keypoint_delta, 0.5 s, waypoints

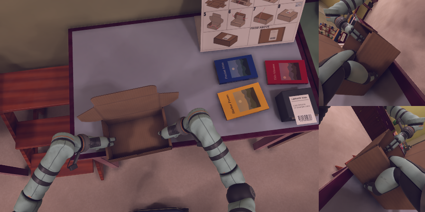R -3 1056 222, -11 98 13, -97 -8 -22, 3, tips 12 28 103, 18 44 104, 2 44 104. L -241 1050 187, 5 98 17, -98 9 -19, 3, tips 12 -39 102, 17 -55 104, 3 -56 104. Base. Camera 1084, -3 95 31, 100 3 0

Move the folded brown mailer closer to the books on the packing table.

R470473514497499500505500504t502532483i498481490m502491495 L468473528507500503499500500t505473483i500517494m500506498 B500500500
